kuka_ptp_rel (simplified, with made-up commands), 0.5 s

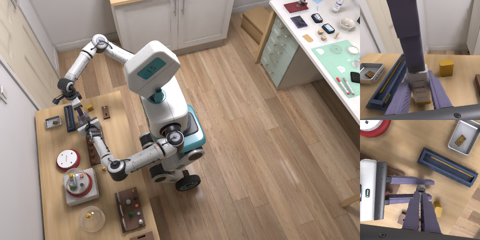R joints 126 32 -121 88 -59 82 31, 495 -183 119, 0 1 -100, 27 -96 -1, 5. L joints 90 13 -109 91 61 -7 -150, 502 -205 42, 25 -87 -42, -96 -28 0, 33. Torso joints 207. Base. Camera 251 839 1537, -18 -48 -86, -94 33 1

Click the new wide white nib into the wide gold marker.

R: PTP_REL {A1 0.55, A2 -0.21, A3 0.56, A4 -0.63, A5 0.46, A6 1.08, A7 -0.13}
R: GRIP(0.0)
L: PTP_REL {A1 -0.04, A2 0.10, A3 0.12, A4 0.14, A5 -0.09, A6 -0.10, A7 0.00}
L: GRIP(23.2)
